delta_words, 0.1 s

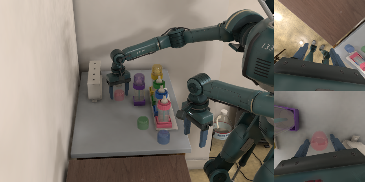R -91 938 1553, 0 100 0, -89 0 -45, 70. L 196 769 990, 1 100 0, -51 0 86, 72. Base. Camera 962, 0 51 86, 100 0 0

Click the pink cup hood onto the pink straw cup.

R right 0 close 23 L right 0 B500500500
